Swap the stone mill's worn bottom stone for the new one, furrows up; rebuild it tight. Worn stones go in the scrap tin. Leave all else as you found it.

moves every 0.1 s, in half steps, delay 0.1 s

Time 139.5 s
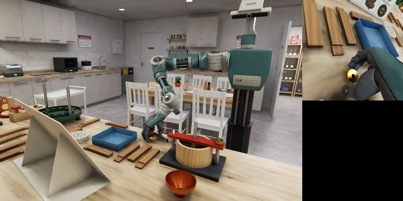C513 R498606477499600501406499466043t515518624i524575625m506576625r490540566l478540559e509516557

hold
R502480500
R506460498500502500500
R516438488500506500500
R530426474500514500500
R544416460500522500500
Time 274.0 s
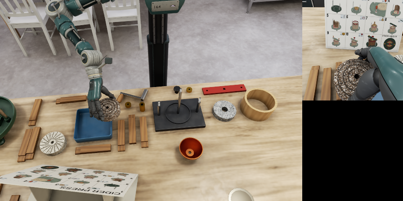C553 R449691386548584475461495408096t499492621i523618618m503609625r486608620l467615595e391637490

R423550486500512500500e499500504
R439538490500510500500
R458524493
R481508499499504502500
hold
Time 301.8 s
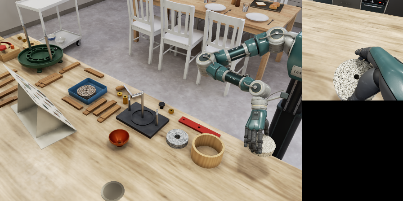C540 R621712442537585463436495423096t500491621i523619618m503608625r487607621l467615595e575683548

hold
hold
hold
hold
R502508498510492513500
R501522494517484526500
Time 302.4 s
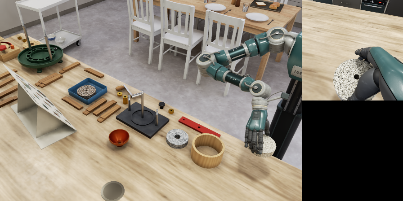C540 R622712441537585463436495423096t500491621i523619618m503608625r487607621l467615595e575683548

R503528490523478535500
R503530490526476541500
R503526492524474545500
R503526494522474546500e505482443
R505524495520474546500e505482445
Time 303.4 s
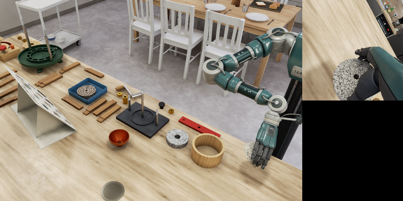C540 R620727439475597499476493403096t502491622i523619618m504608625r487607621l467615595e578678522

R506528497506474550500e517500461
R506530499506474550500e517504463
R504532499504474550500e518504467
R504536499500474548500e520508469
R504540498498474549500e521512473
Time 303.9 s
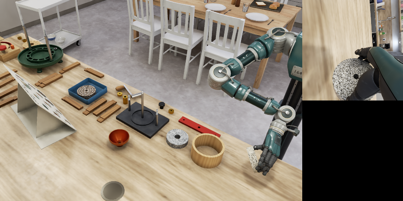C540 R619735438437578495502495400096t503491622i523619618m504608625r487607621l467615595e583678512

R502540498496476547500e523516475
R502536500496484533500e518516484
R504530501498492514500
R504522501
R504518501500500502500
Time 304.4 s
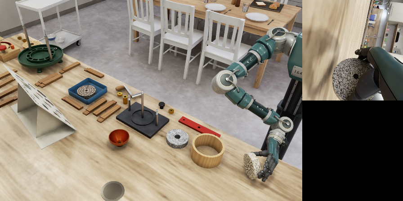C540 R618744437418554481520496402096t504491622i523619618m504608625r487607621l467615595e587682507

R504508499
hold
hold
hold
hold
R502498502
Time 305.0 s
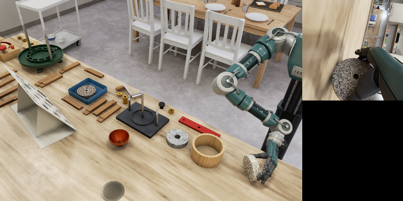C540 R618747437418554481520496402096t504491622i523619618m504608625r487607621l467615595e588684507

R502498504
hold
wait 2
R504500501
R504502501
hold
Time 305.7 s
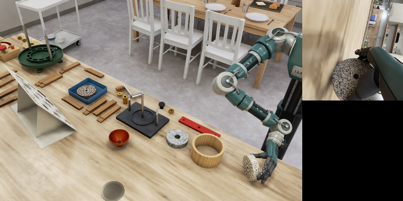C540 R618747437418554481520496402096t504491622i523619618m504608625r487607621l467615595e588684507

hold
hold
R502500500t502482493m500515496r498516494
Rt503482493m500520493r497519492
Rt505482494m500520493r497519491
R502502500500500498500t501491496m500511496r499509495
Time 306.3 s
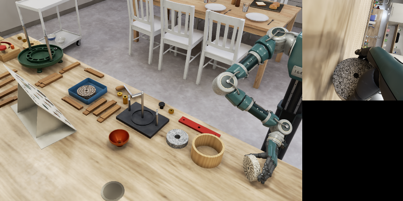C540 R618747437418554482520496402096t505478617i523619618m504623621r485622616l467615595e588684507

Rt498497498m500499502r501498501
Rt496497498m500494504r502494504
Rr501494504
hold
Rt499496498
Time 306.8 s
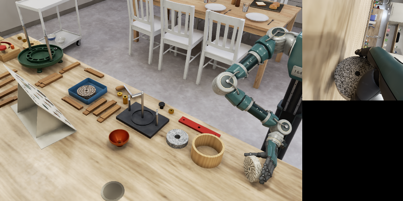C540 R618748437418555482519496402096t504478617i523619618m504623622r486621616l467615595e588684508

Rr500499500
Rt499494496m500499500
Rt499494497
hold
Rt500499499
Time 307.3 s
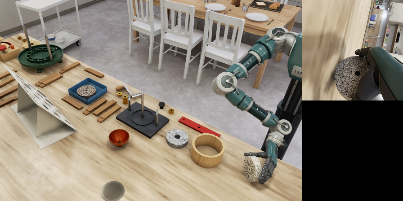C540 R618748437418555481519496402096t503475616i523619618m504622622r486619617l467615595e588684508

Rt500496498
hold
R508498501
R523498503
R537496505
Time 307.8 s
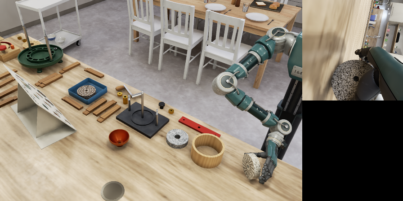C540 R618748437418555481519496402096t504476616i523619618m504621622r486619617l467615595e588684508

R547496508
R549496508e525512477
R545498506
R533498504
R518498502
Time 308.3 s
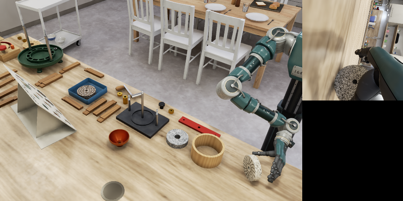C540 R629747438418555481519496402096t504476616i523619618m504621622r486619617l467615595e594688503

hold
hold
hold
hold
hold
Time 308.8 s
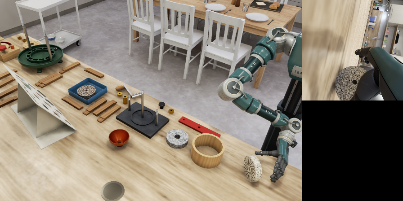C540 R630747439418555482519496402096t504476616i523619618m504621622r486619617l467615595e595688502

Rt502501501i500498501m500498501r500495502
Rt506505503i501493503m501494502r501469505l502485509
Rt509509506i501490505m502489503r503429484l508448509
Rt509510505i501491504m502487502r504429456l512428482
Rt506508504r502456447l509443455
Rr501488467l504477456
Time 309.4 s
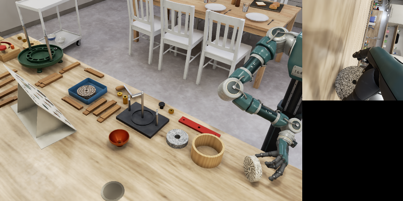C540 R630747439418555482519496402096t513485622i523607624m506609625r489543590l477548594e595688502

Rl501497480
Rr501500498
R502492500500504498500t500504501i500496501m500495500r500501496l500500497
R502472500501516492500t500510501i500490501m500489500r500501496
R501446496502532482500t500511501i500488500m500487500
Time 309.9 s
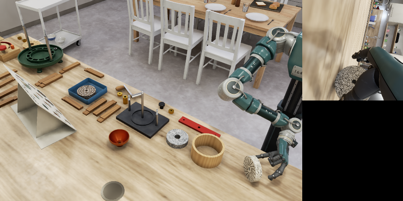C540 R630746439419556483517496402096t515490624i523603625m506604625r490540568l479539561e595688502

R503424492500548472500t500513500i500489500m500487500e508496487
R501414492497560464500t500512500i500489500m500488500e514500482
R499416492495566460500t500511500i500494500m500489500e516500482
R497422494491568461500i500495500m500495500e503444459
R494424497485568464500t500501500i501500500m500500501e487380445
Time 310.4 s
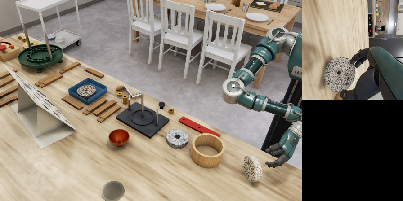C540 R630727438443580519464496407060t515510624i523586625m506584625r490540566l478539559e597685497

R489424495480568468500t500508500i500495500m500497500r500500499e478364456
R479430497478568469500t500501500i500499500m500499500r501500500e478396485
R465444492474568469500t500505500i500497500m500497499r500500499e471428508
R444468489470568472500t500498500m501500500r500500501e465446525
R436498486467566476500e466458531
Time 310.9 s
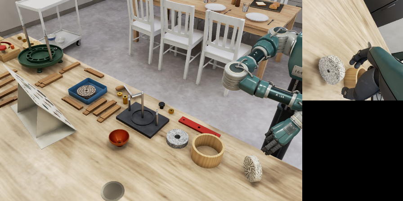C540 R626713437479595524421497439054t515514624i524583625m506582625r490540566l479539559e592663493

R444532489463564481500e473470526
R465556494466558486500e484486516
R484556500475544491500m499500500e495496505
R498540500483528496500e502498498
R504522501492514499500e502502498
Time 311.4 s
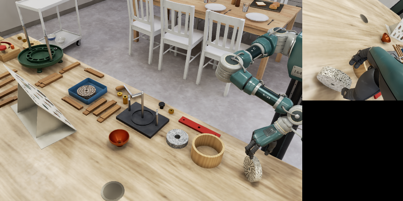C540 R616722434500600502401500483055t515512624i524582625m506582625r490540567l479539559e587657498

R504504501
hold
hold
R502512498500496500500
R501524494500494500500
R499532496500494500500
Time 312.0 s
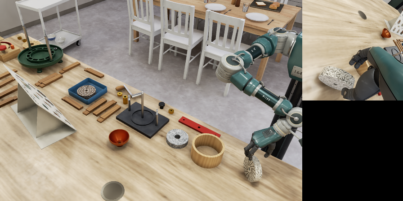C540 R616724434500600500401500486055t515512624i524582625m506582625r490540567l479539559e587657497

R502530498
R502528500
R504526499
R504524499
R502520500
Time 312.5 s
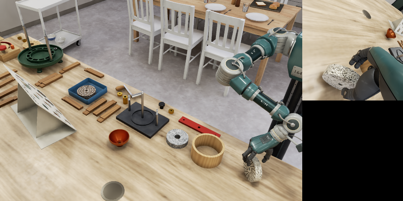C540 R615732433500600500401500484055t515512624i524582625m506582625r490540567l479539559e588661497

R502510500
R502504502
hold
hold
Rt500503500i500497500m500497500
Rt500508500i500492500m500492500
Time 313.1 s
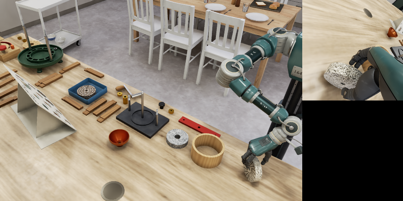C540 R615735433500600500401500484055t515512624i524582625m506582625r490540567l479539559e588663497

Rt500512500i500488500m500488500
Rt500511500i500488500m500488500
Rt500510500i500488500m500488500
Rt500509500i500494500m500495500
Rt500503500i500499500m501500500
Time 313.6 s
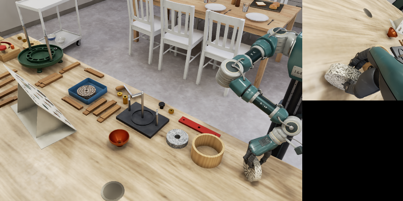C540 R615735433500600500401500484026t515526625i524567626m506567626r490540567l479539559e588663497

Rt501507498i499495498m500496498r500500499
Rt502523491i498485495m500486494r500500497l500501498
Rt505538482i497477491m499478490l501500497
Rt505542479i496476491m499478490r500500497l501501497
Rt505542478i496475490m498477489r500500497l501501498
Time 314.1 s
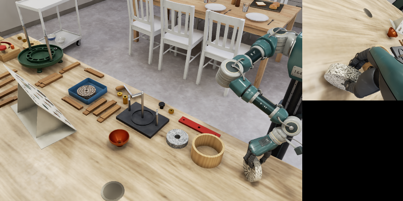C540 R615735433500600500401500484022t515529624i524565625m507566625r490540564l479539557e588663497

Rr500500497l501501498
Rt505540480i497476491m498478490r500500497l500500498
Rt505538482i497477492m500479491r500500497l500500498
Rt504534485i498479493m501482492l500500498
R504496501t504531487i499481494m500483493r500501497l500501498
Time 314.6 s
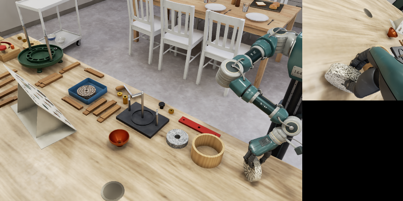C540 R615735433500600500401500484021t515529624i523566625m505565625r490540560l479540554e588663497

R504494499500498500500t503528489i498483495m500485494l500501498e500490498
R504494499500490500500t502524491i498486495m499487494
R504496499500480500500t502522493i498487496m500488495r499501499l500501499
R502492502500466500500t502520493i498488496m499489495
R502490502500454500500t502521493m499489496r500501499
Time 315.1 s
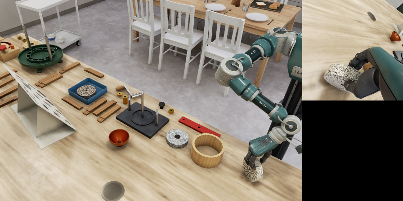C540 R616735433500600500403500474022t515528624i524565626m507565625r490541557l478542551e587662498

R502490502500442500500t502524492i498487496m499488495r500501499e470472536
R504494501500432498500t503526490i498486495m499487494r500502499e467468543
R504494501498422498500t503528490i498485495m499486494
R504496501500414498500e463472559
R504494501500408498500t503529489i497485495
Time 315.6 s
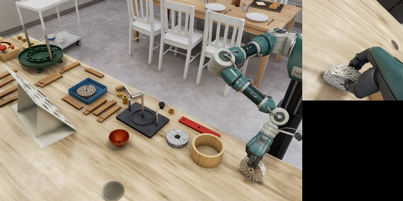C540 R616734434500600500433500426022t515528624i524565625m506565625r490543556l478542551e580656507

R504494501500402498500e471462556
R504494501500398498500
R504496501500400498500t503528490e498428512
R504498501498426498500
R502494498498458498500
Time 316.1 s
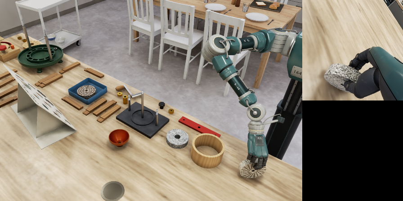C540 R616734434499600501512501401022t515527624i523565625m506565625r490543556l478542551e574645518

R504494499500476498500
R504494501500480498500e519454475
R502496502500480500500
R504496503502480500500e529446462
R504496501500480500500
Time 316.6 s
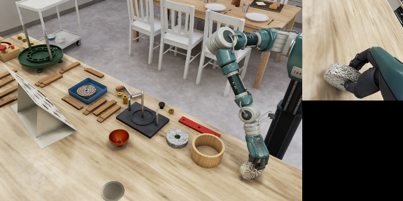C540 R616734434500600500534500406022t515527624i523565625m506565625r490543556l478542551e578634514

R504496498498480500500
R504496499498480500500
R507496505500480500500
R505494505500472500500e466586549
R506494501500454500500e470612546
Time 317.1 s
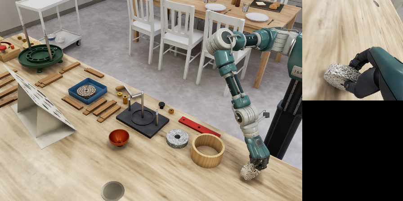C540 R616734434500600500550500413022t515527624i523565625m506565625r490543556l478542551e577636514

R506494501500440498500t502527490i499486495e483620537
R502492502498430498500
R502494500498420498500
R504492498498414498500
R504492498498416498500
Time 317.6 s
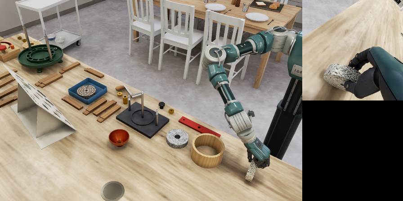C540 R615735435500600501589500454022t515527624i524564625m506565625r490543556l478542551e575659519

R502494500498426500500
R502498500498440500500e528506448
R502500502500454500500
R502498500500466500500
R502500500500478502500
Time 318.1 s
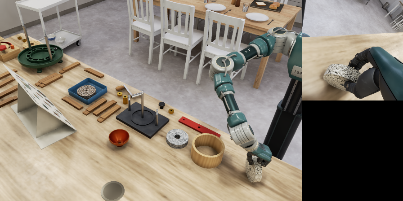C540 R615735434501600500600499506022t515527624i524564625m506565625r490543556l478542551e581664507

hold
hold
R500498502500500500500
hold
hold
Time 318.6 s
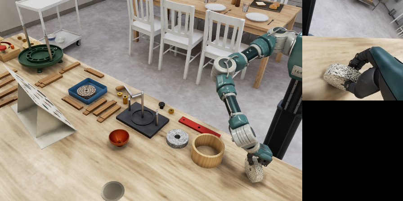C540 R615735434501600500599499514022t515527624i525564625m506565625r490543556l478542551e583664504

Rt502517495i498492498m500492497
Rt500503500i500499500m500498500
Rt500499500i500501500m500501500
Rt500499500i500501500m500501500
R504500499t500499499i500502499m500502499
Rt500498500i500502500m500502500
Rt500493500i500507500m500507500r500498502l500499502
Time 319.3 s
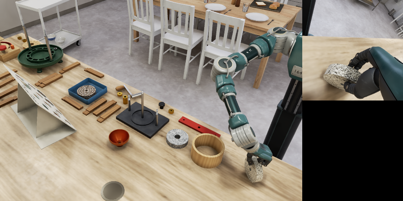C540 R615735434501600500599499513027t515525624i524567625m507567626r490543556l478542551e583664504

Rt500489500i499514500m499513499r500497504
Rt500488500i499516499m499516499r500498506l501498505
Ri499509500m500509500l500499504
Rr500500503l500500503
Ri500499500m500499500r500500502l500500503
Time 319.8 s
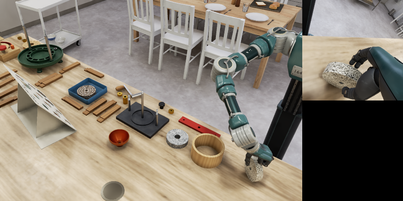C540 R615735434500600500599499513056t515513624i524583625m506584625r490541562l478540556e583664504

Ri500499500m500499500r500500502l500500502
Rr500500502
Rr500500502l501500501
Rr500500502
Rl501499501
R502492502
R502472502
R502454500
